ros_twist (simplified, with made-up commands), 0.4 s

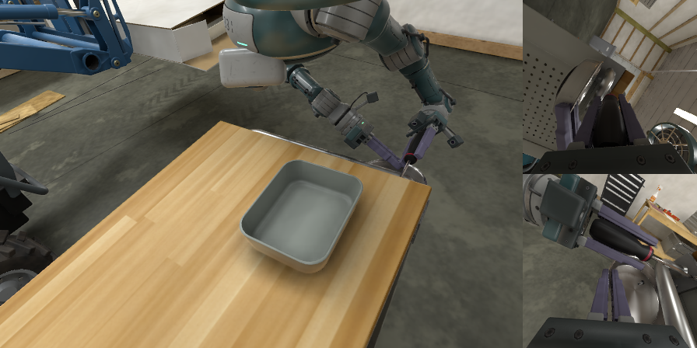R -100 270 843, -28 82 -50, 80 49 35, 5. L -86 310 896, 92 40 1, -24 55 80, 32. Camera 419 609 1395, -30 -66 -69, -84 53 -14

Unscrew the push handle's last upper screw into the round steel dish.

right_twist: {linear: {x: 0.000, y: 0.000, z: 0.000}, angular: {x: 0.00, y: 0.00, z: 0.00}}
right_gripper: {position: 0.000}
left_twist: {linear: {x: 0.000, y: 0.002, z: 0.007}, angular: {x: 1.90, y: 0.83, z: -0.01}}
left_gripper: {position: 0.000}
